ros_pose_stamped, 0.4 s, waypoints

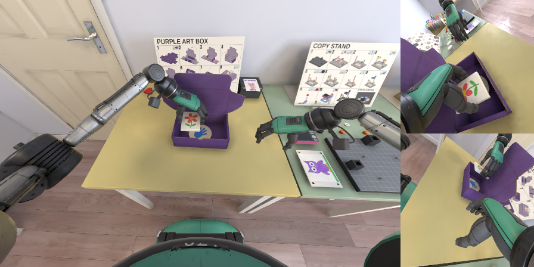R 417 -267 851, 0 2 -100, 36 93 2, 80, tips 15 -1 124, 21 94 125, 4 94 125, -12 95 122, -28 96 107. L 514 35 868, 0 -2 -100, 3 100 -2, 71, tips 14 0 124, 21 -86 125, 4 -87 125, -13 -87 122, -28 -83 109. Base. Head 0 45. Camera 138 0 1279, 61 0 -80, 0 -100 0
right_pose: {position: {x: 0.4175, y: -0.2668, z: 0.8510}, orientation: {x: 0.185, y: 0.983, z: 0.010, w: 0.000}}
right_gripper: {position: 0.0799}
right_thumb: {thumb_x: 0.0148, thumb_y: -0.0008, thumb_z: 0.1241}
right_index: {index_x: 0.0208, index_y: 0.0937, index_z: 0.1251}
right_middle: {middle_x: 0.0039, middle_y: 0.0944, middle_z: 0.1252}
right_ring: {ring_x: -0.0125, ring_y: 0.0949, ring_z: 0.1216}
right_little: {little_x: -0.0275, little_y: 0.0958, little_z: 0.1067}
left_pose: {position: {x: 0.5142, y: 0.0347, z: 0.8676}, orientation: {x: 0.013, y: 1.000, z: -0.010, w: 0.002}}
left_gripper: {position: 0.0712}
left_thumb: {thumb_x: 0.0145, thumb_y: -0.0001, thumb_z: 0.1242}
left_index: {index_x: 0.0210, index_y: -0.0860, index_z: 0.1255}
left_middle: {middle_x: 0.0044, middle_y: -0.0867, middle_z: 0.1252}
left_ring: {ring_x: -0.0125, ring_y: -0.0870, ring_z: 0.1216}
left_little: {little_x: -0.0276, little_y: -0.0827, little_z: 0.1090}
base: {forward: 0.0000, left: 0.0000, turn_left: 0.000}
head: {pan: 0.001, tilt: 0.785}

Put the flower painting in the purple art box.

right_pose: {position: {x: 0.4174, y: -0.2667, z: 0.8510}, orientation: {x: 0.185, y: 0.983, z: 0.010, w: 0.000}}
right_gripper: {position: 0.0798}
right_thumb: {thumb_x: 0.0150, thumb_y: -0.0008, thumb_z: 0.1239}
right_index: {index_x: 0.0203, index_y: 0.0939, index_z: 0.1249}
right_middle: {middle_x: 0.0037, middle_y: 0.0937, middle_z: 0.1250}
right_ring: {ring_x: -0.0125, ring_y: 0.0951, ring_z: 0.1216}
right_little: {little_x: -0.0273, little_y: 0.0957, little_z: 0.1072}
left_pose: {position: {x: 0.5188, y: -0.0050, z: 0.8119}, orientation: {x: 0.017, y: 1.000, z: -0.012, w: 0.006}}
left_gripper: {position: 0.0568}
left_thumb: {thumb_x: 0.0140, thumb_y: -0.0171, thumb_z: 0.1244}
left_index: {index_x: 0.0208, index_y: -0.0783, index_z: 0.1253}
left_middle: {middle_x: 0.0047, middle_y: -0.0817, middle_z: 0.1245}
left_ring: {ring_x: -0.0125, ring_y: -0.0855, ring_z: 0.1216}
base: {forward: -0.0001, left: 0.0000, turn_left: 0.000}
